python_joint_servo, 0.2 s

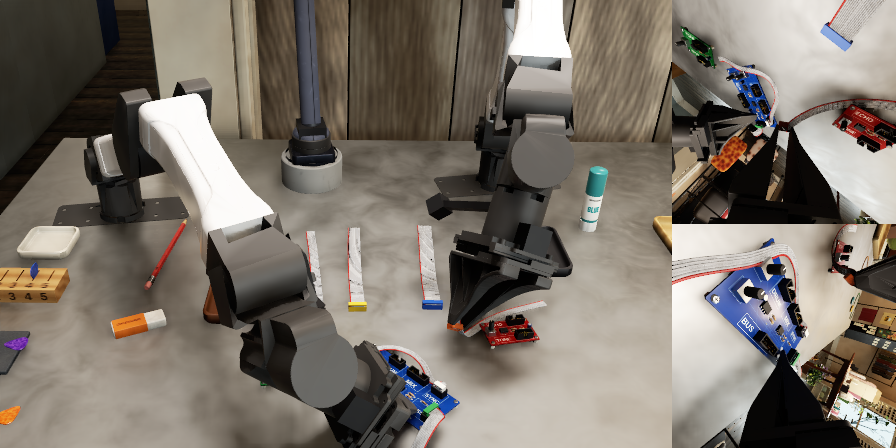R joints 21 65 44 43 45 21, 537 26 16, 6 79 -62, -24 61 75, 0. L joints 19 17 105 24 78 30, 454 105 56, 44 -37 -82, -3 90 -43, 14. Camera 1047 -132 550, -85 14 -52, 16 99 0
right.servo_j([0.369, 1.134, 0.761, 0.745, 0.778, 0.364])
right.gripper.move(0.000)
left.servo_j([0.330, 0.304, 1.841, 0.412, 1.365, 0.530])
left.gripper.move(0.014)

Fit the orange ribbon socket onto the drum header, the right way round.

left.servo_j([0.343, 0.304, 1.864, 0.359, 1.357, 0.413])
left.gripper.move(0.007)
